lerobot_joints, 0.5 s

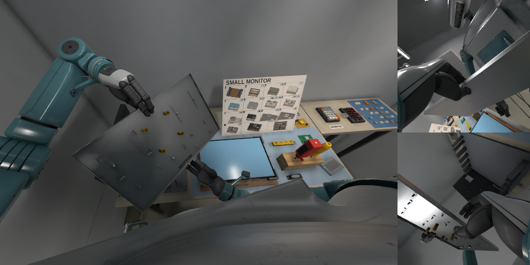R joints 6 41 -77 106 -125 -48 -39, 284 -55 278, 43 44 79, 58 53 -62, 34, tips 15 22 124, 21 71 126, 4 71 125. L joints 65 17 -45 70 132 -104 -72, 380 43 450, -45 -46 -76, 54 54 -64, 0, tips 15 -39 124, 21 -49 125, 7 -51 125. Torso joints 476. Base. Head -16 54. Camera 95 -20 715, 56 -16 -81, -27 -96 0
{"right_j1.pos": 6.1, "right_j2.pos": 41.4, "right_j3.pos": -76.9, "right_j4.pos": 105.9, "right_j5.pos": -125.5, "right_j6.pos": -48.4, "right_j7.pos": -39.5, "right_grip.pos": 35, "right_thumb_x.pos": 15.1, "right_thumb_y.pos": 22.5, "right_thumb_z.pos": 124.2, "right_index_x.pos": 20.9, "right_index_y.pos": 70.8, "right_index_z.pos": 125.6, "right_middle_x.pos": 4.3, "right_middle_y.pos": 71.5, "right_middle_z.pos": 125.1, "left_j1.pos": 64.7, "left_j2.pos": 17.3, "left_j3.pos": -45.2, "left_j4.pos": 69.6, "left_j5.pos": 132.0, "left_j6.pos": -104.0, "left_j7.pos": -72.0, "left_grip.pos": 0, "left_thumb_x.pos": 14.9, "left_thumb_y.pos": -38.6, "left_thumb_z.pos": 123.7, "left_index_x.pos": 20.7, "left_index_y.pos": -48.7, "left_index_z.pos": 124.5, "left_middle_x.pos": 7.2, "left_middle_y.pos": -50.8, "left_middle_z.pos": 125.3, "t1.pos": 475.9, "forward.pos": 0.0, "left.pos": 0.0, "turn_left.pos": 0.0, "pan.pos": -15.6, "tilt.pos": 54.5}

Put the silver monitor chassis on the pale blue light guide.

{"right_j1.pos": 6.6, "right_j2.pos": 40.2, "right_j3.pos": -74.4, "right_j4.pos": 109.6, "right_j5.pos": -121.6, "right_j6.pos": -43.3, "right_j7.pos": -43.4, "right_grip.pos": 35, "right_thumb_x.pos": 15.3, "right_thumb_y.pos": 23.0, "right_thumb_z.pos": 124.5, "right_index_x.pos": 20.9, "right_index_y.pos": 70.3, "right_index_z.pos": 125.2, "right_middle_x.pos": 4.4, "right_middle_y.pos": 71.6, "right_middle_z.pos": 125.4, "left_j1.pos": 64.7, "left_j2.pos": 17.3, "left_j3.pos": -45.1, "left_j4.pos": 69.5, "left_j5.pos": 132.4, "left_j6.pos": -104.0, "left_j7.pos": -71.9, "left_grip.pos": 0, "left_thumb_x.pos": 20.4, "left_thumb_y.pos": -73.5, "left_thumb_z.pos": 105.4, "left_index_x.pos": 18.5, "left_index_y.pos": -27.1, "left_index_z.pos": 111.9, "left_middle_x.pos": 5.2, "left_middle_y.pos": -38.7, "left_middle_z.pos": 118.3, "t1.pos": 475.9, "forward.pos": 0.0, "left.pos": 0.0, "turn_left.pos": 0.0, "pan.pos": -15.6, "tilt.pos": 54.5}
